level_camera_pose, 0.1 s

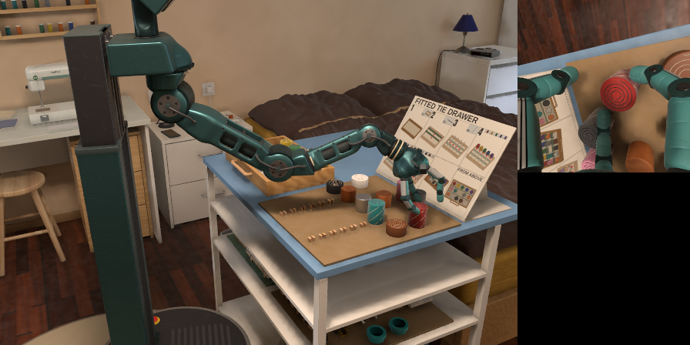R 445 639 1263, 40 90 -15, -85 43 31, 67, tips 0 -41 153, 37 21 153, -37 21 153. Base. Camera 724, -1 39 92, 100 3 0
R611660566540590485415543531067t500500500i500500500m500500500 B500500500

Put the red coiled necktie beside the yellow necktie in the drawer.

R611661566540590485415543531068i501500500
